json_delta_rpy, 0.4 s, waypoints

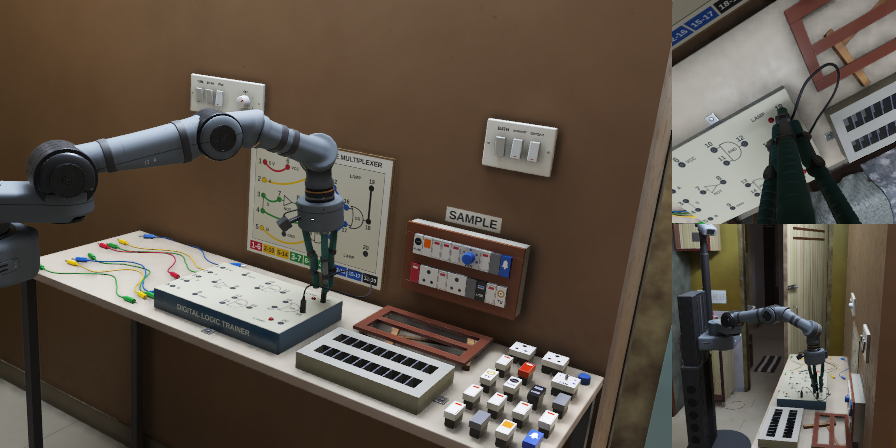R 643 -391 96, 10 -7 -99, 19 -98 9, 21. Base. Camera -688 -1132 682, 84 46 -28, 49 -87 7

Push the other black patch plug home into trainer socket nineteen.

{"arm": {"position": {"x": 0.5, "y": 0.2, "z": -0.2}, "rotation": {"roll": 0.2, "pitch": 0.0, "yaw": 0.1}, "grip": 0.00}}
